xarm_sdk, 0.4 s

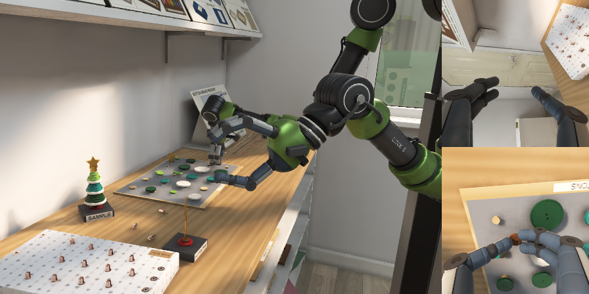R 508 -435 830, 0 0 -100, 30 95 0, 8, tips 0 -13 128, 12 12 130, -12 13 130. L 506 336 1093, 96 26 -13, -13 -3 -99, 53, tips 0 35 145, 12 -35 146, -12 -35 146. Base. Camera 512 907 1265, -1 -96 -26, -100 0 4
right.set_servo_cartesian([507.9, -435.5, 830.3, -179.9, 0.0, 162.6])
right.set_gripper_position(53)
right.move_thumb(0.0, -12.6, 128.0)
right.move_index(11.5, 12.1, 130.0)
right.move_middle(-11.5, 12.6, 130.5)
left.set_servo_cartesian([506.3, 336.2, 1092.9, -97.5, 0.1, -74.9])
left.set_gripper_position(358)
left.move_thumb(0.0, 35.4, 145.3)
left.move_index(11.5, -34.7, 146.4)
left.move_middle(-11.5, -34.7, 146.4)
base.move(0.0, 0.0, 0.0)

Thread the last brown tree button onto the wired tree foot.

right.set_servo_cartesian([544.4, -326.3, 831.6, -179.7, 0.0, 175.0])
right.set_gripper_position(0)
right.move_thumb(0.0, -9.2, 126.2)
right.move_index(11.5, 9.9, 129.2)
right.move_middle(-11.5, 9.6, 129.0)
left.set_servo_cartesian([506.5, 336.4, 1092.6, -97.5, 0.1, -74.9])
left.set_gripper_position(359)
left.move_thumb(0.0, 35.8, 145.3)
left.move_index(11.5, -34.3, 146.2)
left.move_middle(-11.5, -34.3, 146.2)
base.move(0.1, -0.1, 0.0)
